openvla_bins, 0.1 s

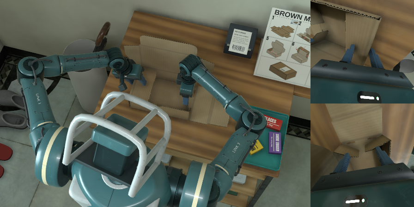R 129 -42 1729, 3 44 90, -25 87 -42, 77. L -69 -87 1764, 36 37 86, -90 -9 42, 45. Base. Camera 1613, -3 -45 -89

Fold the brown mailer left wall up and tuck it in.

128 128 128 128 128 128 179 129 129 134 143 114 131 93 128 128 128
